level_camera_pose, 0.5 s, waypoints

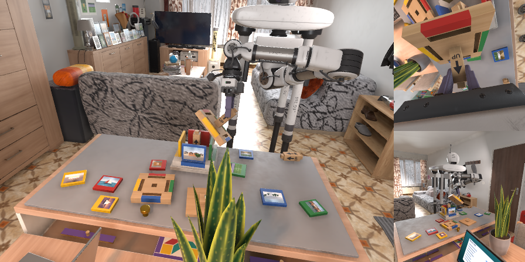R 127 333 789, -3 93 -36, 33 35 87, 27. Base. Camera 568, 1 46 89, 100 -3 0
R532583447497593464533535587027 B500500500

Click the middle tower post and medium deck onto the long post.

R515577451491581442588533533000
